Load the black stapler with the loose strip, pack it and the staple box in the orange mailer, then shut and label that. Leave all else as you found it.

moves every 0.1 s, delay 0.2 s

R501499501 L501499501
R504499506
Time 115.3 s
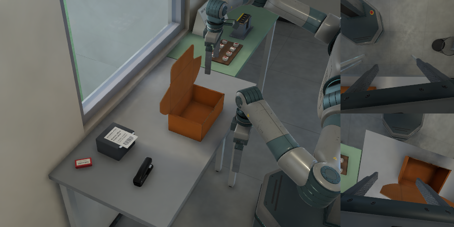C542 R549761621500600500467500406128e604707685 L566777499500600500467500406128e608726427

R509499514
R517499528
R524499541
R529499550
R531499554
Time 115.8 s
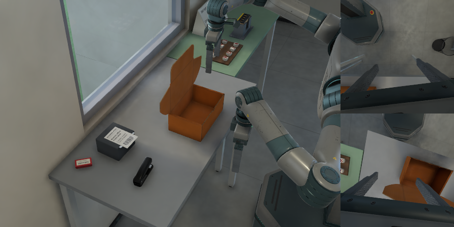C542 R551761626500600500467500406128e607708692 L566777499500600500467500406128e608726427

R529499550
R525500541
R518500528
R510500516
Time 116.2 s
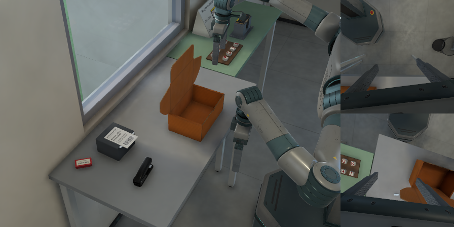C542 R560761642500600500467500406128e617710706 L566777499500600500467500406128e608726427

hold
R502499503
hold
hold
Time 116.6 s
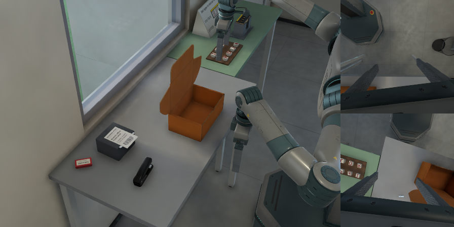C542 R563762648500600500467500406128e620710709 L566777499500600500467500406128e608727427

hold
hold
R502499501
R503498501
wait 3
R501497501
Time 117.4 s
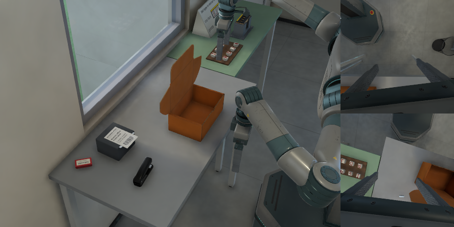C542 R563761648500600500467500406128e620710709 L566777499500600500467500406128e608726427

R501488501e501491498
R501476501
R502459500e505469492
R502445500e508456487 L502499500
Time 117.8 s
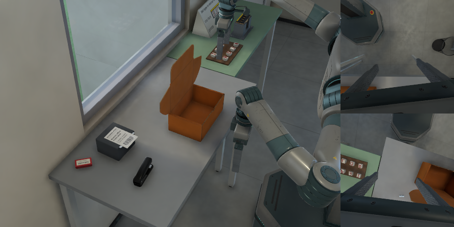C542 R563757648500600500467500406128e621708709 L566777499500600500467500406128e608726427

R502435500e512444483
R501430501e513444480
R501430501e515443477
R502432501e515446475
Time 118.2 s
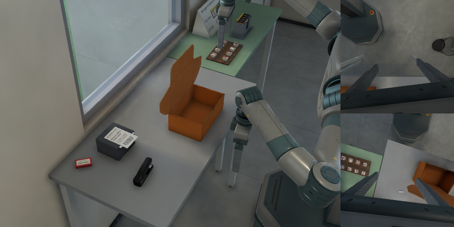C542 R563740648500600500467500406128e624693704 L566777499500600500467500406128e608727427

R502441501e515452476
R502452500e511464480
R502469500
hold
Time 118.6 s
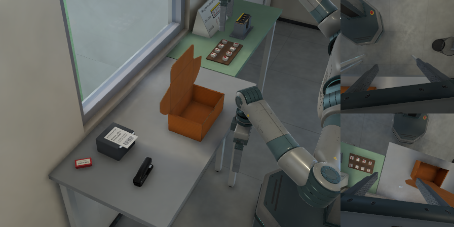C542 R563720648500600500467500406128e629677697 L566777499500600500467500406128e608726427

hold
hold
hold
hold
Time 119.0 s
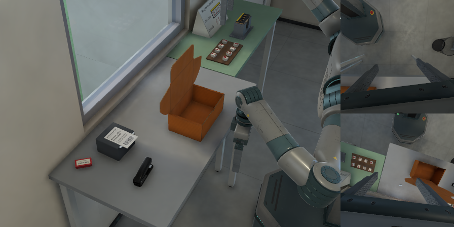C542 R563717648500600500467500406128e630675696 L566777499500600500467500406128e608726427

B502502500
B507509501
B515518502
B523528503
B530536503
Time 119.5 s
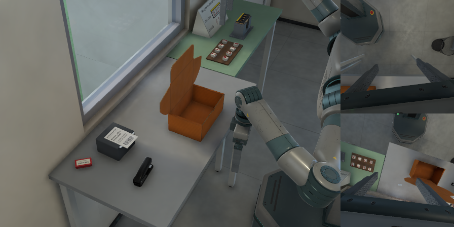C542 R560717646500600500467500405128e625675693 L563776497500600500467500405128e605726424

B535542504
B539547504
B541550505
B542551505
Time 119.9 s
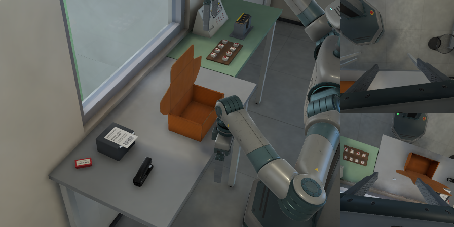C542 R536717630500600500469500405128e605675681 L541777481500600500469500405128e587726412

B541549505
B539546504
B535542504
B530536503
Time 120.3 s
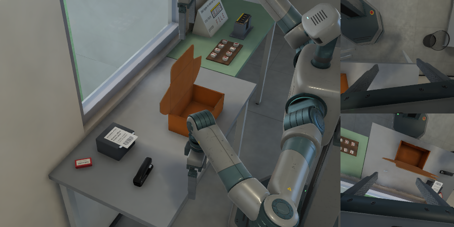C542 R515718615500600500470500405128e580674665 L521777466500600500470500405128e566726396

B523528503
B515519502
B507509501
hold
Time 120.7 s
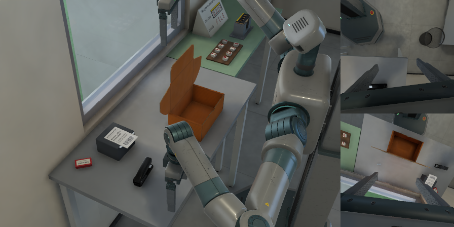C542 R500718605501600500471501404128e565674656 L508777456500600500471500404128e553726387

hold
hold
hold
hold
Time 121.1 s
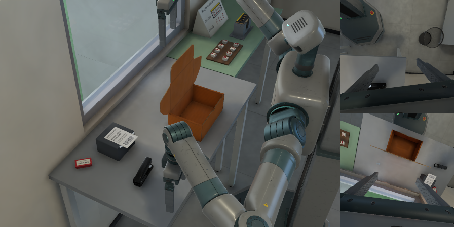C542 R501717606500600500470500404128e565674656 L509777457500600500470500404128e553726386

hold
hold
hold
hold
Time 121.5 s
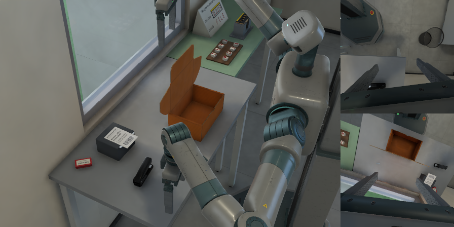C542 R500717605500600500471500404128e565675655 L508777456500600500471500404128e553726386

hold
R500510503496505498500 L496500510500491500500
R499523506492510496496 L491501521500483500489
R497540510487517493500 L485502534500474500500
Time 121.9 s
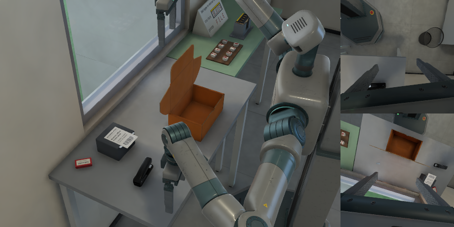C542 R500718605501600500470500405128e565675656 L508777457500600500472500404128e552726386

R495552513484522491482 L481503542500468500474
R494559513481525490500e499544533 L479505546500465500500
R493561513480527490483 L478506547500464500478
R493560511480528490500 L478507548500464501500
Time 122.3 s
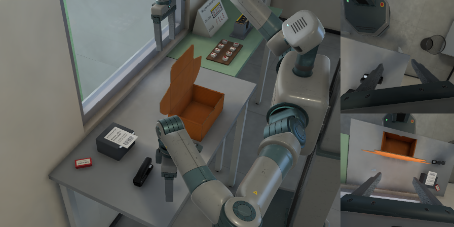C542 R498735609508598480447488416092e563686664 L501778470501600500508500400082e542715394

R492560511480528489483 L478508550500464501477
R491560511480528489500e508552531 L478509552501463501500
R490560511480527489484e511552529 L477509554501463501493
R490560512480527490500e513553528 L477509555501463501500
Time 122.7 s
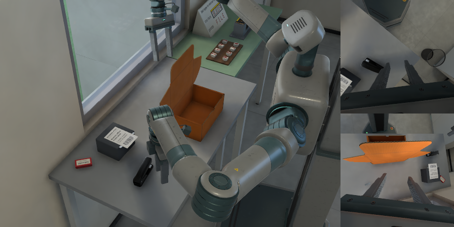C542 R495751612511591460425481436071e565701675 L495781483501600499541499409049e529705406

R490559512480527490495e515553526 L478510557500464501500
R490558512480528490500e516553524 L478511558500464501500
R489558512480528490500e516554521 L478514557501464501500
R488557512480528490500e516553518 L482517548501469501500
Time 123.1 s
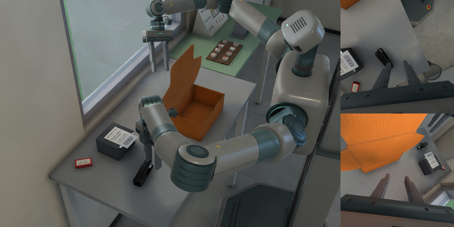C542 R492770615506579439408480466050e569717683 L487784501500600499573499432042e516698423

R488557511480528490500e517554516 L487519536501475501500
R487557509480528489500e516554512 L493515522501484500500
R487555506480527490500e516552509
R487548501482524491500e512545505
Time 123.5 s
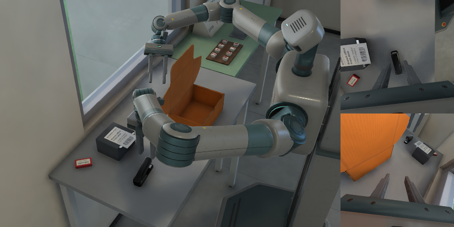C542 R487791619491562422401489503050e575734689 L481790514500600499591499458042e508697437

R489538496485520493500
R493525495491514495500
R496513496
hold
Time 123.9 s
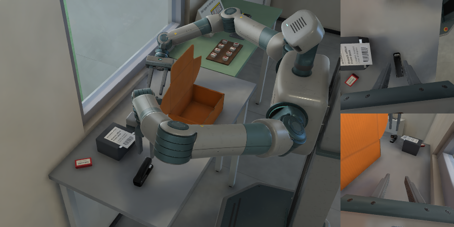C542 R484802619480551416403499523050e579746691 L481791515500600500591500460042e508697438

hold
hold
hold
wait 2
R500499498 L501498499
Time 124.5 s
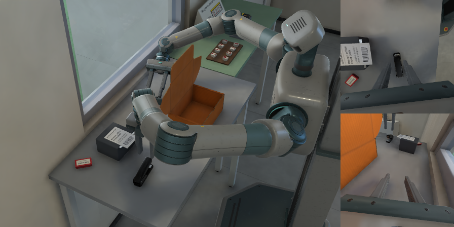C542 R483804618478550416403500526050e579747691 L481791515500600500591500459042e508697438

hold
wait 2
R501499499
hold
hold
